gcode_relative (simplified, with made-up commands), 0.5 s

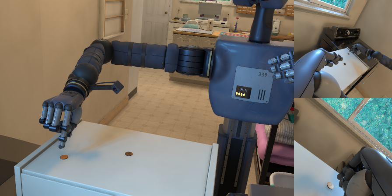R 620 -432 36, 54 6 -84, 83 10 55, 0, tips 21 44 81, 17 48 125, 6 43 74, -10 40 66, -22 39 60. L 413 27 244, -38 -80 -46, -90 44 -3, 96, tips 15 12 123, 21 -106 124, 4 -106 125, -13 -107 122, -28 -104 102. Camera 1163 -104 376, -91 -23 -33, -27 96 7

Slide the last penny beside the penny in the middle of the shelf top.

T1 G91 G1 X-2.0 Y-0.2 Z-16.8
